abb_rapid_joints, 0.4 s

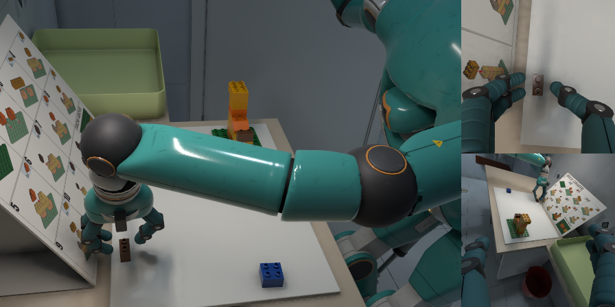R joints -5 60 87 121 -43 88 -145, 291 -392 302, 56 73 -38, 81 -40 42, 126, tips 0 -75 146, 12 74 147, -12 74 147. L joints 109 41 -62 45 -83 86 -155, 683 117 45, -2 -30 -95, -100 4 0, 32, tips 0 25 146, 12 -25 147, -12 -24 147. Torso joints 356. Base. Camera 695 657 586, -25 -78 -58, -96 26 6
T_ROB_R: MoveAbsJ [-4.7,60.2,87.1,120.5,-43.2,88.3,-144.6], vmax, fine, tool0;
T_ROB_R: g_MoveTo 126.1;
T_ROB_R: Set_thumb [0.0,-74.9,145.6];
T_ROB_R: Set_index [11.5,73.6,146.7];
T_ROB_R: Set_middle [-11.5,73.6,146.7];
T_ROB_L: MoveAbsJ [108.8,40.5,-62.5,45.3,-83.3,86.2,-154.7], vmax, fine, tool0;
T_ROB_L: g_MoveTo 32.2;
T_ROB_L: Set_thumb [0.0,24.7,145.8];
T_ROB_L: Set_index [11.5,-24.8,146.8];
T_ROB_L: Set_middle [-11.5,-24.4,146.6];
Set_torso [355.5];
Set_base [0.0,0.0,0.0];

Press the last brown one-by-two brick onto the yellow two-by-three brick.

T_ROB_L: MoveAbsJ [107.4,40.2,-62.7,45.3,-83.7,84.8,-155.2], vmax, fine, tool0;
T_ROB_L: g_MoveTo 21.8;
T_ROB_L: Set_thumb [0.0,20.1,145.8];
T_ROB_L: Set_index [11.5,-19.4,146.8];
T_ROB_L: Set_middle [-11.5,-19.0,146.6];
